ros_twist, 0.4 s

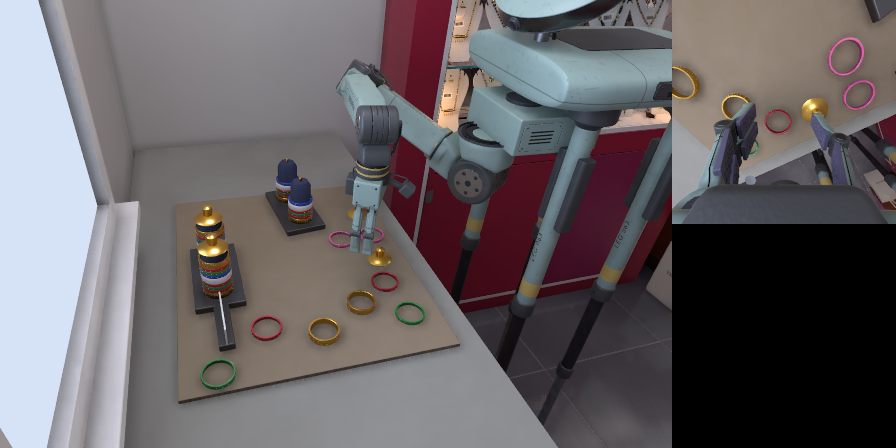R 529 103 116, 0 -1 -100, -49 -87 0, 70. Base. Camera 811 860 691, -23 -79 -56, -97 25 4

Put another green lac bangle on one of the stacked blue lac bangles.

twist: {linear: {x: -0.091, y: 0.213, z: -0.085}, angular: {x: 0.00, y: 0.00, z: 0.00}}
gripper: {position: 0.070}
cmd_vel: {linear: {x: 0.000, y: 0.000}, angular: {z: 0.000}}
